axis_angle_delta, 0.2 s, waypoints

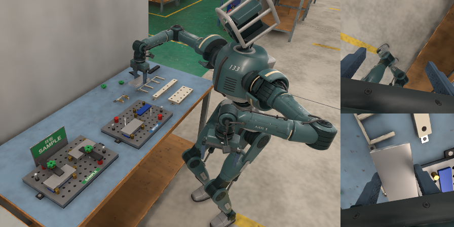R 375 -440 121, 0 0 -100, -43 90 0, 60. L 373 349 195, 0 0 -100, 72 -70 0, 110. Base. Camera 895 896 941, -39 -70 -60, -89 45 5

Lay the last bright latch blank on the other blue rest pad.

right position: 1.2 5.1 0.3; rotation: 0.00 0.00 1.00 2.0; gripper: 5.0
left position: 0.0 0.0 0.0; rotation: -0.70 0.35 -0.62 0.1
base: 0.0 0.0 0.0
